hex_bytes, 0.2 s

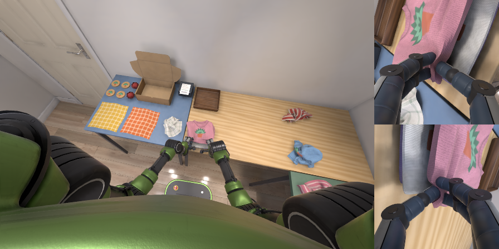R 154 953 334, -9 73 68, -14 -68 72, 0, tips 0 -4 144, 12 7 148, -12 10 145. L 28 954 352, 43 61 67, 14 69 -71, 0, tips 0 7 144, 12 -9 148, -12 -12 146. Base. Head 9 63. Camera 1024, 0 89 45, 100 0 0

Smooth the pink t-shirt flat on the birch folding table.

7FD7FF7F97ED7FE7FCFFF80080080080080080080080080080380B804810804806FFF800800800800800800800800800800800800800800
